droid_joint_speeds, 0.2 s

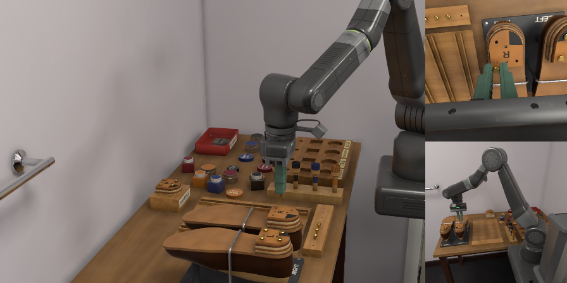R joints -62 39 75 0 66 62, 369 451 214, 0 -1 -100, 0 100 -1, 9. Torso joints 489. Base. Camera 128 1652 783, 30 -89 -35, -95 -30 -4

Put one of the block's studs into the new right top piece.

[-0.04, 0.26, -0.39, 0.00, 0.12, 0.04, 1.00, 0.000, 0.000, 0.000, 0.00]
